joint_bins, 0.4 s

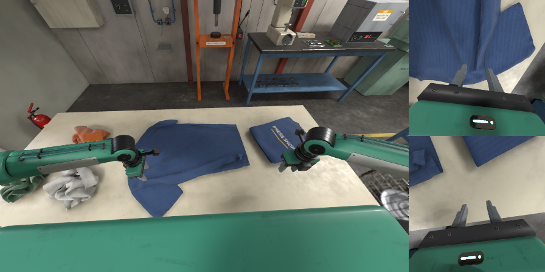R joints 56 84 -78 133 72 -76 51, 366 -380 943, 0 0 -100, -1 -100 0, 45. L joints 69 62 -97 129 65 -77 -15, 399 257 899, 0 0 -100, -100 -6 0, 48. Torso joints 715. Base. Head -3 52. Camera 129 -4 1499, 62 -3 -78, -5 -100 0

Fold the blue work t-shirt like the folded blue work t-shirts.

128 128 128 128 128 128 128 105 111 117 110 152 93 127 163 112 128 128 128 128 128 128
